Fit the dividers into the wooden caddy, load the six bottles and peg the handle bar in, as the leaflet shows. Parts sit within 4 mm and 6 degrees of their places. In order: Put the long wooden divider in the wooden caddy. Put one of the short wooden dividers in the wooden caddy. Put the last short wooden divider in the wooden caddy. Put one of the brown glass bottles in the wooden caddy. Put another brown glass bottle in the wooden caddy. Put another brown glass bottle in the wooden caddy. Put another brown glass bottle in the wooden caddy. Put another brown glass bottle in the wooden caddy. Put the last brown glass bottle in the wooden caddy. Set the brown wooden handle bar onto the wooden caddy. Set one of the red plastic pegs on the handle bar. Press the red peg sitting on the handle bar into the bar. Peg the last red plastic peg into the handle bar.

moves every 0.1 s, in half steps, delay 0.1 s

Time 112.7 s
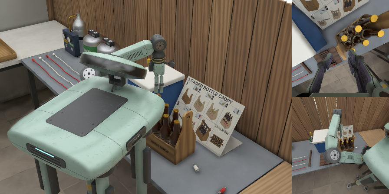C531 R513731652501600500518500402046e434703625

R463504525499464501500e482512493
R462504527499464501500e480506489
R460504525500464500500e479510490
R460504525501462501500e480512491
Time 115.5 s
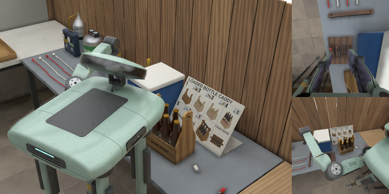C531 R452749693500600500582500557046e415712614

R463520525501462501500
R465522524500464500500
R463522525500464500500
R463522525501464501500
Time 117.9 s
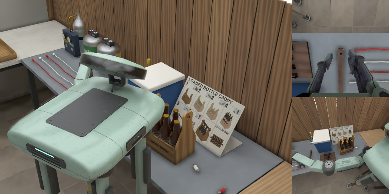C531 R413795719500600500439500579046e422734629

R501498499501500501500
hold
hold
R500520503
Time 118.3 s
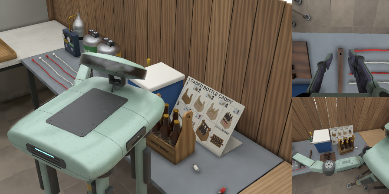C531 R413795719499600500439500579046e421734629

R501538504
R504546504
R503542503
R503536503
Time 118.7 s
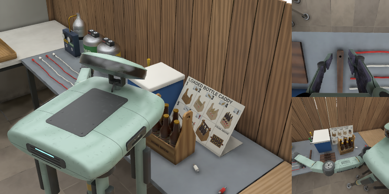C531 R414801720500600500439500579046e421737630

R501534501
R500532500
R500528500
R500518500
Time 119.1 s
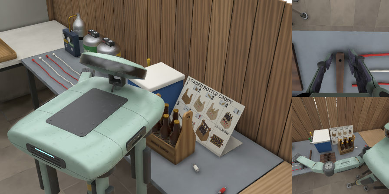C531 R414810720500600500439500579046e421741630

hold
hold
R500498500500502500460
R500500500500502500460
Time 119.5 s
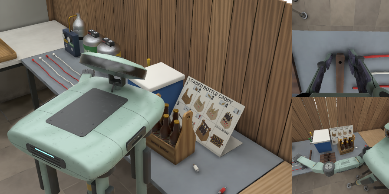C531 R414811720500600500439500579046e421742630

R500500500500500500460
R500500500500500500460
hold
hold
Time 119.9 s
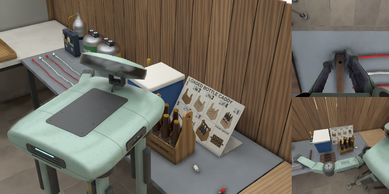C531 R414811720500600500439500579023e421742630

hold
hold
hold
hold
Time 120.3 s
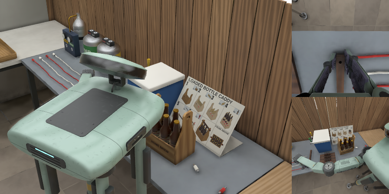C531 R414811720500600500439500579023e421742630

R500480500
R499458499
R487448493500506500500
R475452486500512500500
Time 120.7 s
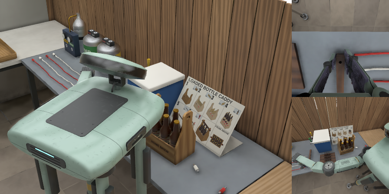C531 R413805720499600500440499580023e421740630

R455444477500520500500
R441434469500528500500
R436426465500532500500
R439426465500534500500
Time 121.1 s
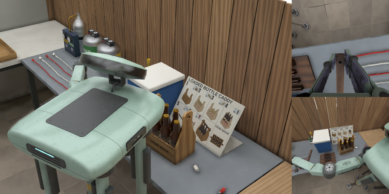C531 R403792714499600500455499589023e418734625

R453426467500536500500
R473428473500536500500
R499430482499536501500
R523432489499536501500
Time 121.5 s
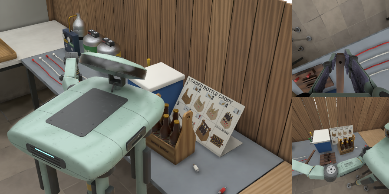C531 R394776708498600501481499598023e414726620

R548438494500536500500
R564442499499538499500
R574450503499538499500
R581456507499538499500
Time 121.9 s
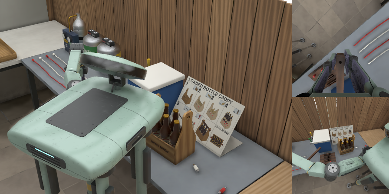C531 R405763707498600501510499599023e415719618

R585462509499536499500
R588468511500536497500
R592472513500536497500
R592476510499536499500
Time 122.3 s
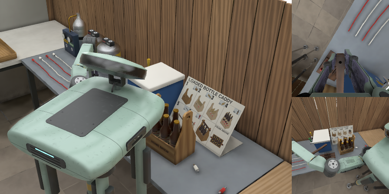C531 R424755709499600501538499593023e419714620

R596476509499538499500
R598478504499538499500
R596482495499534499500
R596484486499532499500
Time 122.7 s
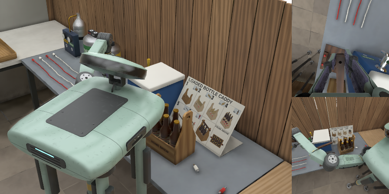C531 R446750710499600501562500578023e426711624

R579486480500524500500
R552492479501512499500e497500500
R525496486500504497500e494504500
R506500494
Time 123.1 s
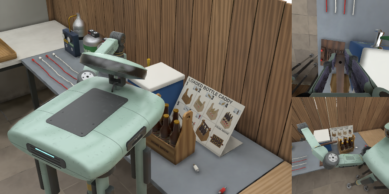C531 R461747706499600501573500568023e428710625

hold
hold
hold
R499500496
R497500492499498499500
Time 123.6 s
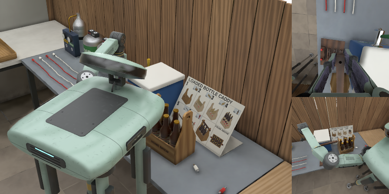C531 R461747706500600501573500568023e427710625

R497500489499496499500
R500500489
R504500493
R507500493
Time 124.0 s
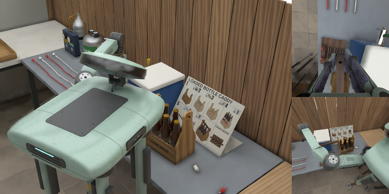C531 R461748703500600501572500569023e426710623

R507500493
R507498493
R509498492
R509500492
